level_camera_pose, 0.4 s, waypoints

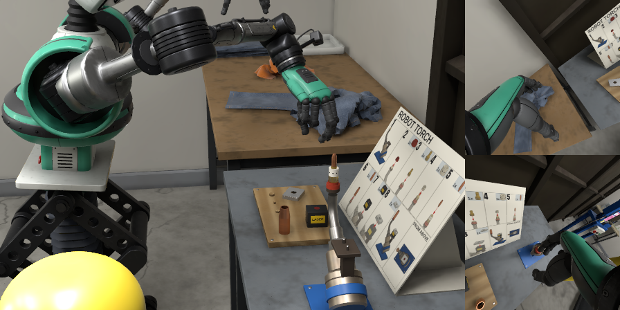R 160 465 1265, 0 100 -1, 63 0 -78, 39, tips 15 20 124, 24 74 125, 6 74 125, -10 41 66, -22 40 59. L 28 314 1857, 0 100 0, -100 0 -9, 96, tips 15 12 123, 21 -106 124, 4 -106 125, -13 -107 122, -28 -104 102. Base. Camera 777, -1 38 93, 100 2 0
R540616566500600499563500422039t500500500i500500500m500500500r500500500l500500500 L507579714500600500400500491096t500500500i500500500m500500500r500500500l500500500 B500500500

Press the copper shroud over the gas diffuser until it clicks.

R536623577499600500598501481039t500499500i500501500m500501500r500500499l500500499
